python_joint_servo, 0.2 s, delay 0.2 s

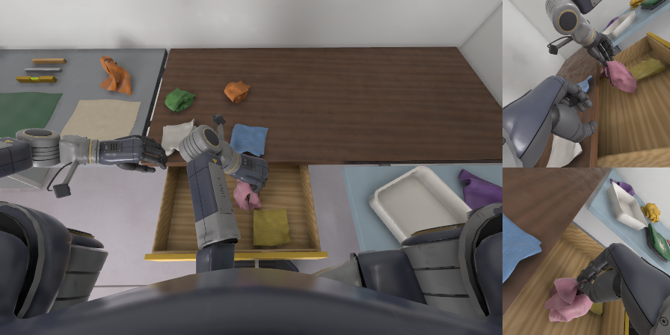R joints -95 59 84 82 -94 -99 102, 348 -4 842, 0 0 -100, 1 -100 0, 0, tips 14 40 124, 22 49 125, 5 50 125, -12 47 122, -28 49 110. L joints 81 97 -132 94 -5 55 57, 359 271 894, 9 -38 -92, -21 90 -39, 24, tips 15 -27 124, 21 -66 125, 4 -67 125, -12 -67 121, -27 -68 109. Torso joints 573. Base. Head 0 63. Camera 95 3 1414, 45 0 -89, 0 -100 0
right.servo_j([-1.665, 1.024, 1.466, 1.423, -1.645, -1.736, 1.780])
right.gripper.move(0.000)
right.move_thumb(0.014, 0.040, 0.124)
right.move_index(0.022, 0.049, 0.125)
right.move_middle(0.005, 0.050, 0.125)
right.move_ring(-0.012, 0.047, 0.122)
right.move_little(-0.028, 0.049, 0.110)
left.servo_j([1.408, 1.696, -2.303, 1.643, -0.087, 0.957, 0.996])
left.gripper.move(0.024)
left.move_thumb(0.015, -0.027, 0.124)
left.move_index(0.021, -0.066, 0.125)
left.move_middle(0.004, -0.067, 0.125)
left.move_ring(-0.012, -0.067, 0.121)
left.move_little(-0.027, -0.068, 0.109)
torso.move(0.573)
base.move(0.000, 0.000, 0.000)
head.move(0.001, 1.101)

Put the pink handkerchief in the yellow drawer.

right.servo_j([-1.647, 1.017, 1.467, 1.371, -1.632, -1.726, 1.819])
right.move_thumb(0.020, 0.077, 0.102)
right.move_index(0.018, 0.026, 0.113)
right.move_middle(0.005, 0.039, 0.120)
left.move_thumb(0.015, -0.026, 0.124)
head.move(0.000, 1.101)
